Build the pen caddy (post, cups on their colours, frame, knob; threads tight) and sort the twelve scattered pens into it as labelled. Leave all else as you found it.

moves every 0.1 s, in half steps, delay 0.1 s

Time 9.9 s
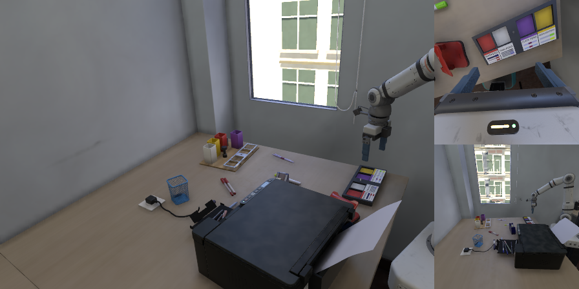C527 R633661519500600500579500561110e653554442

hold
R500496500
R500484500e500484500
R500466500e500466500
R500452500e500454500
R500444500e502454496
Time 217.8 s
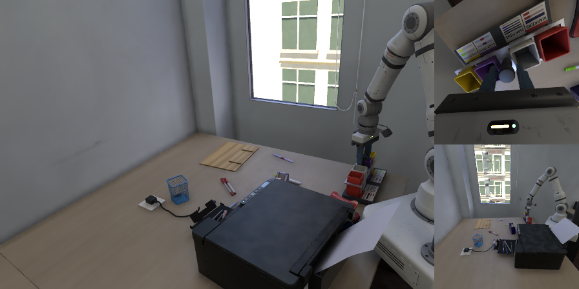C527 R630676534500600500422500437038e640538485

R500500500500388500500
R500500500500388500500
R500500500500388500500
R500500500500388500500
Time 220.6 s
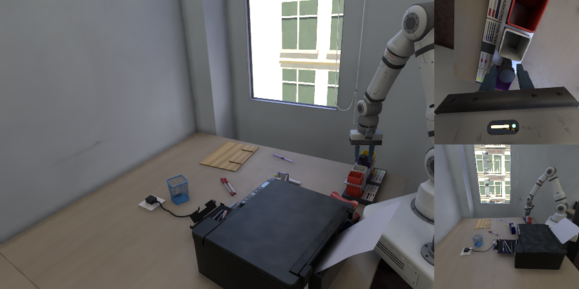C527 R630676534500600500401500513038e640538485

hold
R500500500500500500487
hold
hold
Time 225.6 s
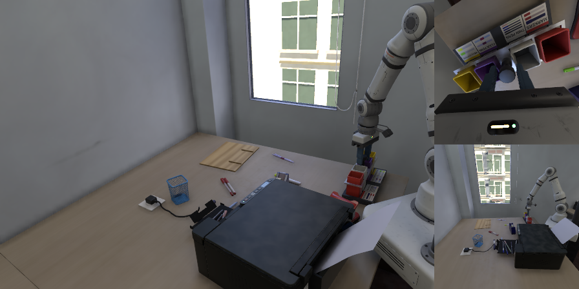C527 R630676534499600499424499435038e640538485

R500500500500380500500
R500500500502380500500
R500500500502380500500
R500498498500380500500
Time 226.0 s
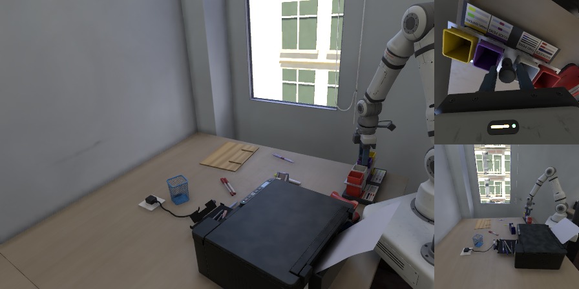C527 R630676534500600500498500400038e640538485

R500498500500380500500
R500500500500382500500
R500500500500382500500
R500500500500380500500
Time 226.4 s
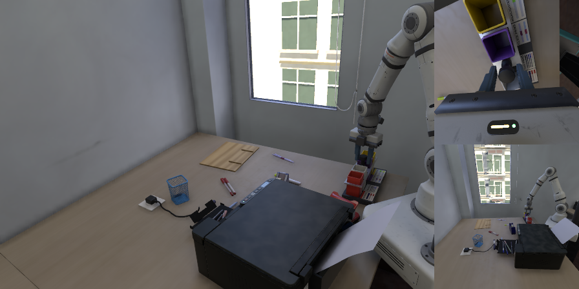C527 R630676534500600500572500431038e640538485

R500500500500380500500
R500500500500380500500
R500500500500380500500
R500500500500380500500
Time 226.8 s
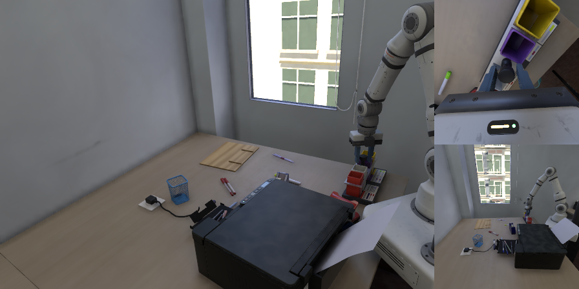C527 R630676534500600500600500508038e640538485

R500500500500380500500
R500498500500380500500
R500498500500380500500
R500500500502380500500
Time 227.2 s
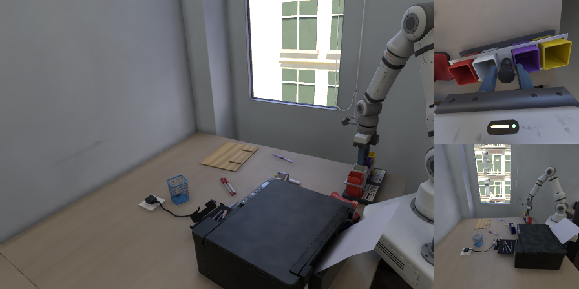C527 R630676534500600499561501579038e640538485

R500500500502380500500
R500500500500380500500
R500500500500380500500
R500500500500380500500
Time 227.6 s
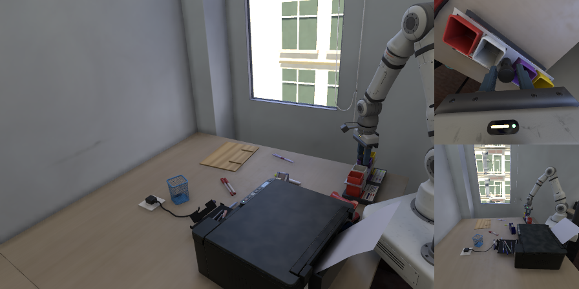C527 R630676534500600499482501598038e640538485

R500500498500380500500
R500498498500380500500
R500500500500382500500
R500500500500382500500
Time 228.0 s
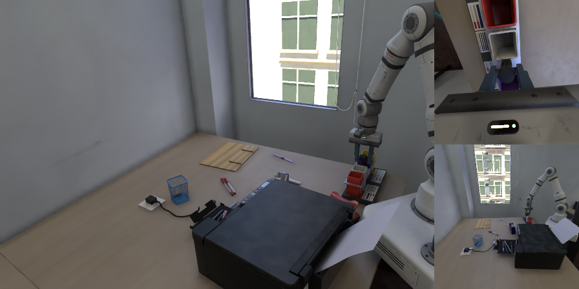C527 R630676534500600499415500552038e640538485

R500500500500406500500
R500500500500448502500
hold
hold
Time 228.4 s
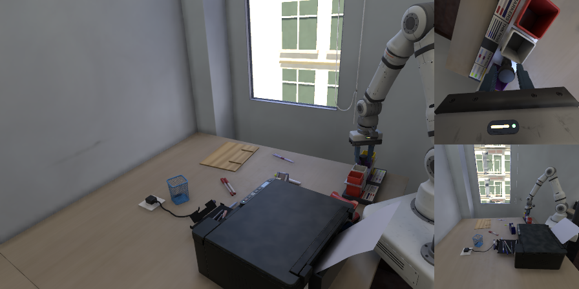C527 R630676534500600499400500501038e640538485

R500498500500502500487
hold
hold
hold
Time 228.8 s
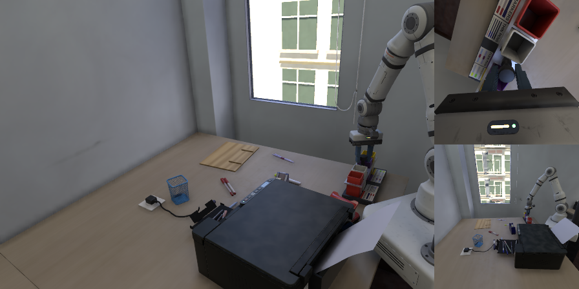C527 R630676534499600499400499502029e640538485

hold
hold
R500500500500524500500
R500500500500568500500
R500500500500604498500
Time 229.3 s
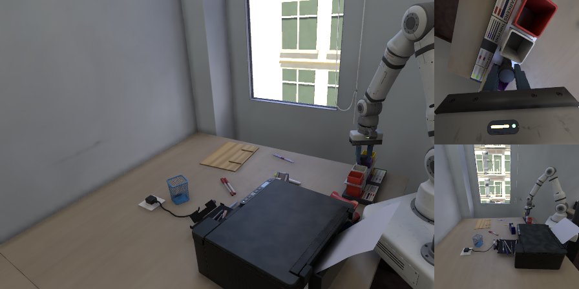C527 R630676534499600499401499513029e640538485

R500500500500618498500
R500500500500620500500
R500500500500620500500
R500500500500620500500
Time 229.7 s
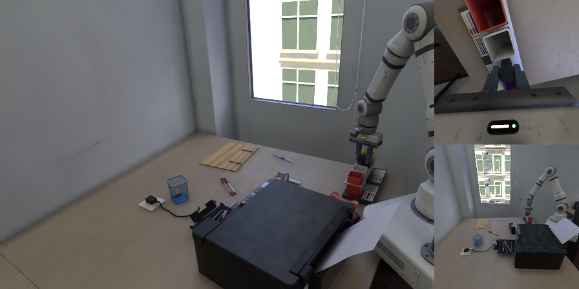C527 R630676534500600500441500581029e640538485

R500500500498620500500
R500500500498620500500
R500502500500620500500
R500502500500620500500
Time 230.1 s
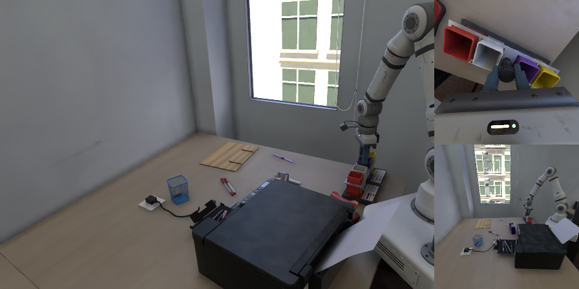C527 R630676534500600500521500598029e640538485

R500502500498622500500
R500502500498622500500
R500502500500620500500
R500502502500620500500
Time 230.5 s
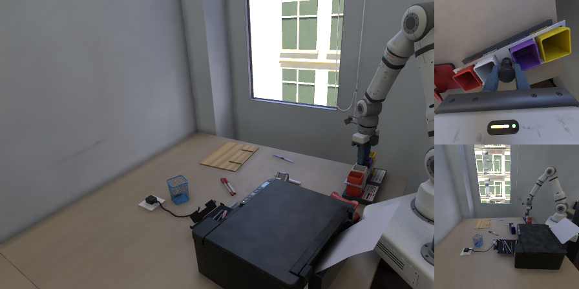C527 R630676534500600500587500549029e640538485

R500502502500620500500
R500502502500620500500
R500502502500620500500
R500502502500620500500
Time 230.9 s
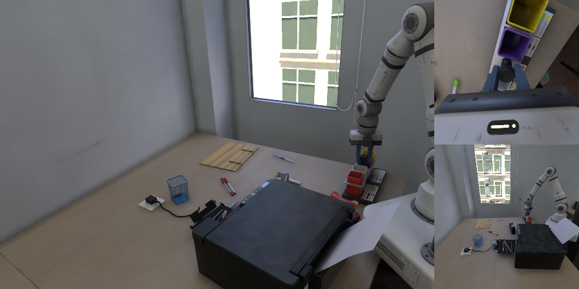C527 R630676534500600499595500469029e640538485

R500502502500620500500
R500502502500620500500
R502502502500620500500
R502502500500620500500
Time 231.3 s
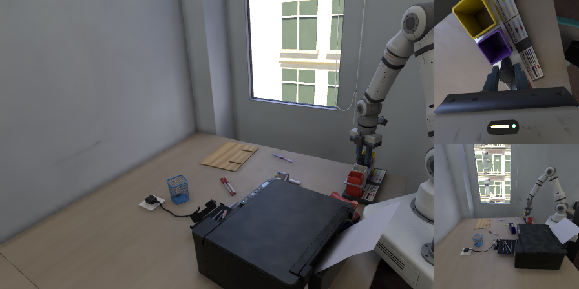C527 R630676534500600499541499409029e640538485

R502502500500620500500
R502502500500620500500
R502502500500620500500
R502502500500620500500
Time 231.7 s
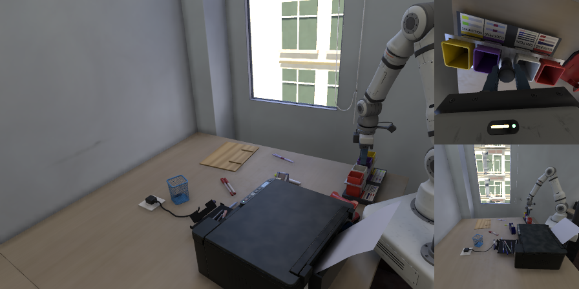C527 R630676534500600500459500409029e640538485

R502502500500620500500
R502502500500596500500
R500502500500552500500
hold
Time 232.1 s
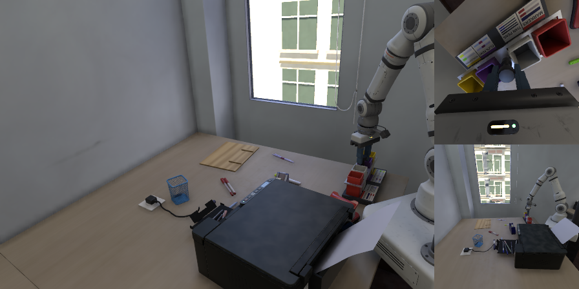C527 R630676534500600500409500459029e640538485

hold
hold
R500502500500500500510
R500502500500500500509
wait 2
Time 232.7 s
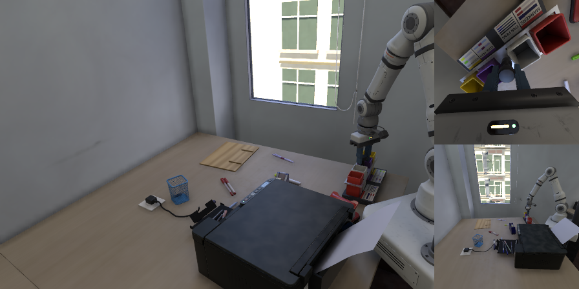C527 R630676534500600500408500462030e640538485

hold
hold
R502500500500476500500
R502500500500434500500
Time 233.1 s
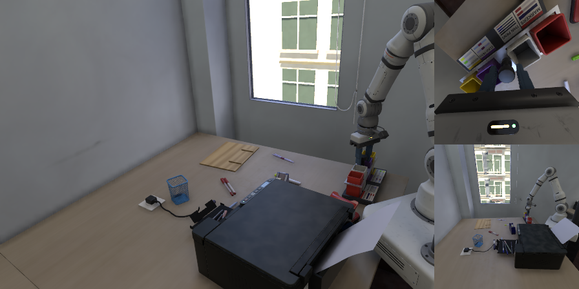C527 R630676534500600500408500461038e640539485

R500500500500402500500
R500498500500390500500
R500498500500388500500
R500500500500388500500
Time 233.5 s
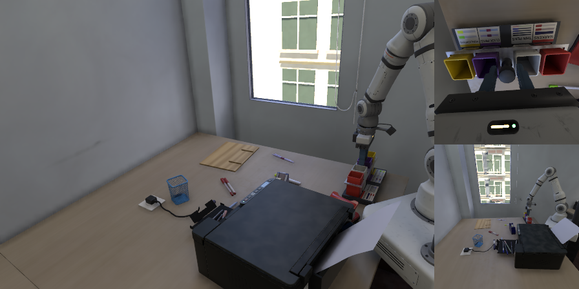C527 R630676534500600500452500412038e640539485

R500500500500388500500
R500500500500388500500
R500500500500388500500
R500500498500388500500
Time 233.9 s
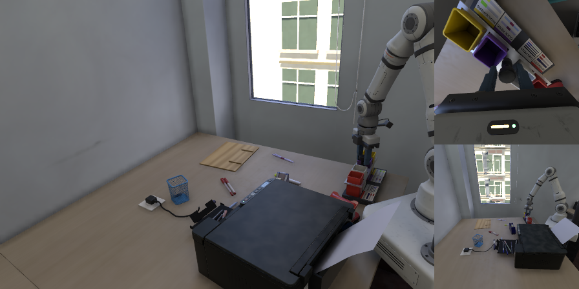C527 R630676534500600500528500404038e640539485

R500500500500388500500
R500498500500388500500
R500500500500388500500
R500500500500388500500
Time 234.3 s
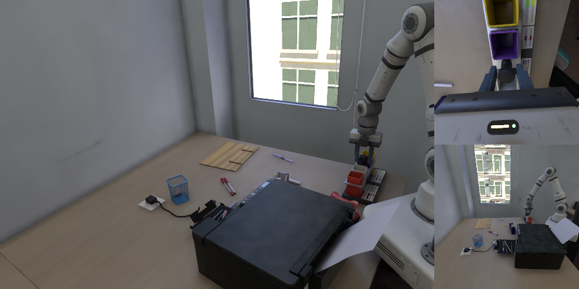C527 R630676534500600500588500452038e640539485

R500500500500388500500
R500500500500388500500
R500500500500388500500
R500500500500388500500
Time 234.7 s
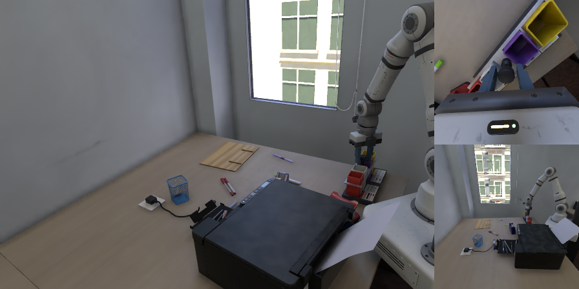C527 R630676534500600500596500528038e640539485

R500498500500388500500
R500498498500388500500
R500500500500388500500
R500500500500388500500
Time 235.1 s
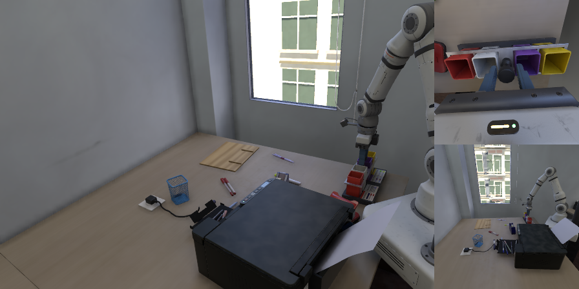C527 R630676534500600499549501587038e640539485

R500500500500388500500
R500500500500388500500
R500500500500388500500
R500500500500388500500
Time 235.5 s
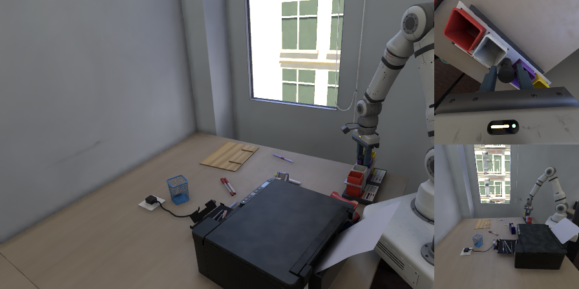C527 R630676534500600499473501596038e640539485

R500500500502388502500
R500500498502388502500
R502498500500388500500
R500498500500388500500
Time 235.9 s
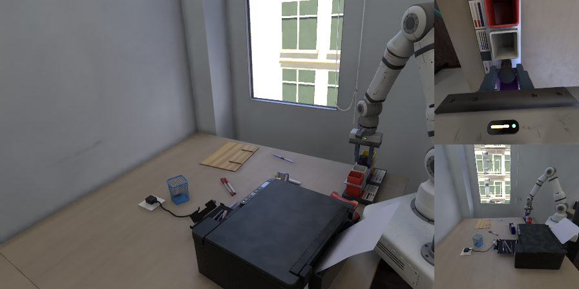C527 R630676534499600500413500549038e640539485

R500500500500412500500
R500500500500452500500
R500500500
hold
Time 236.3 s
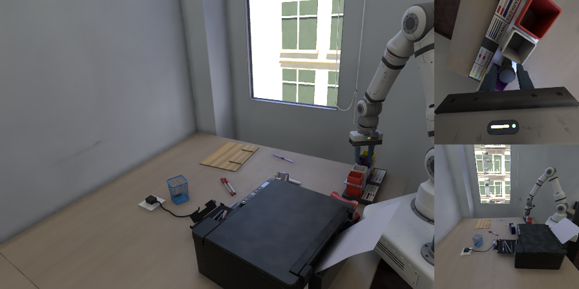C527 R630676534500600499400500501038e640539485

R500500500500502500487
hold
hold
hold
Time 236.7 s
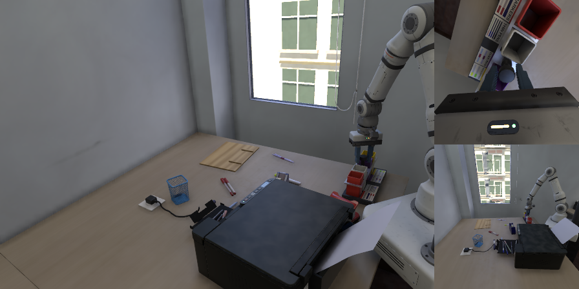C527 R630676534500600499400500501031e640539485

hold
hold
R500500500500524500500
R500500500500568500500
R500500500500604500500
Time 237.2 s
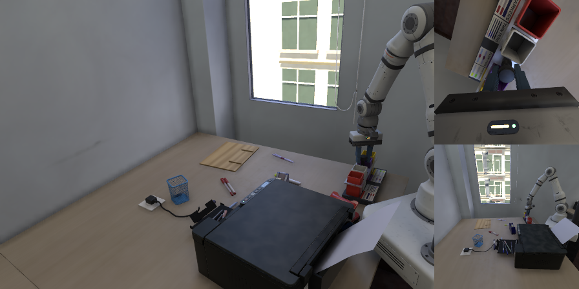C527 R630676534500600499400500506029e640539485

R500500500500618500500
R500500500500620500500
R500500500500620500500
R500500500500620500500
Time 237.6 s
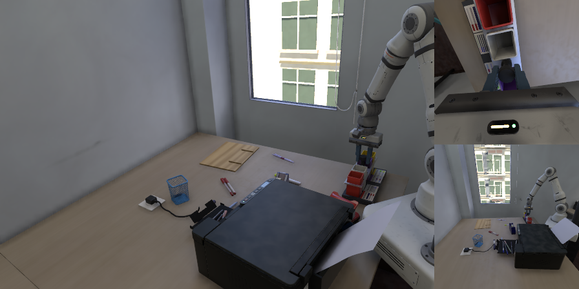C527 R630676534500600499433500574029e640539485

R500500500500620500500
R500500500500620500500
R500500500500620500500
R500500500500620500500
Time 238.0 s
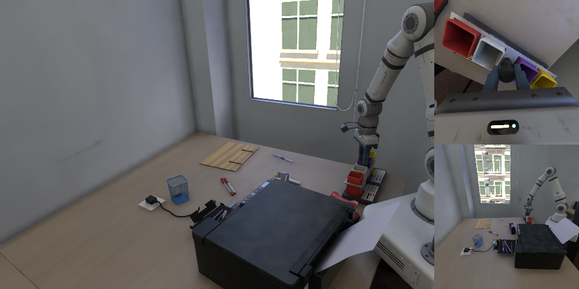C527 R630676534500600500510500600029e640539485

R500500500500620500500
R500500502500620500500
R500500502500620500500
R500500502500620500500
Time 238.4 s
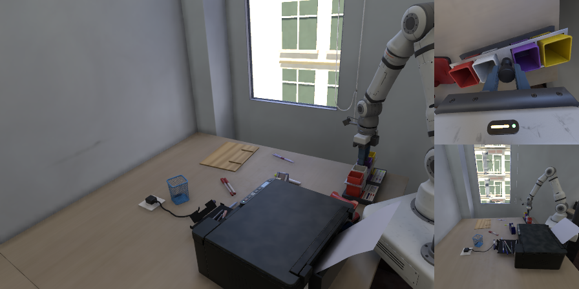C527 R630676533500600500580500559029e640539485

R500500502500620500500
R500500502500622500500
R500500502500622500500
R500500502500620500500
